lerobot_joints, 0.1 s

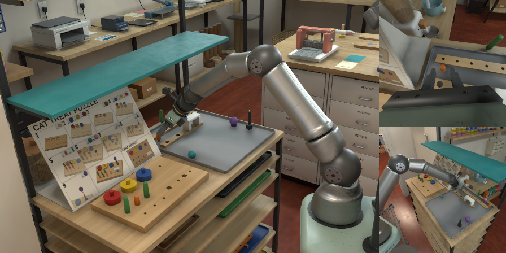R joints 24 37 -7 90 49 22 -60, 676 -304 59, 63 -10 -77, -16 -99 0, 34. Torso joints 439. Base. Camera 192 1165 832, 22 -87 -44, -97 -22 -5
{"j1.pos": 24.5, "j2.pos": 36.6, "j3.pos": -7.3, "j4.pos": 89.8, "j5.pos": 49.0, "j6.pos": 22.4, "j7.pos": -60.2, "grip.pos": 31, "t1.pos": 438.7, "forward.pos": 0.0, "left.pos": 0.0, "turn_left.pos": 0.0}

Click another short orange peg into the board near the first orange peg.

{"j1.pos": 24.2, "j2.pos": 38.4, "j3.pos": -7.1, "j4.pos": 88.3, "j5.pos": 49.2, "j6.pos": 21.6, "j7.pos": -60.0, "grip.pos": 31, "t1.pos": 438.6, "forward.pos": 0.0, "left.pos": 0.0, "turn_left.pos": 0.0}
